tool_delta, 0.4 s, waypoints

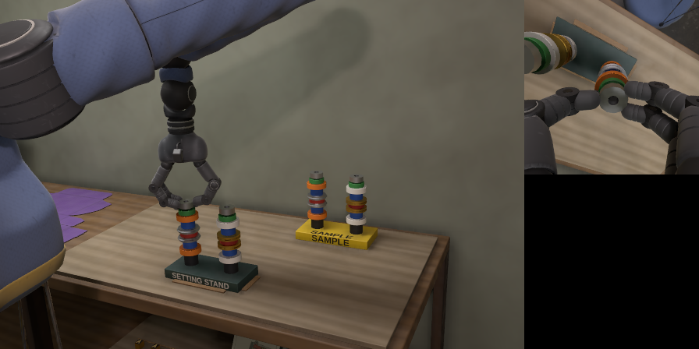R -195 429 1203, -1 100 0, -100 -1 6, 26, tips 0 -25 158, 15 24 160, -15 23 160. Base. Camera 612, -1 29 96, 100 5 0

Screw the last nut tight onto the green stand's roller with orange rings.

R502500500501500589485t500510495i500491496m500490495 B500500500
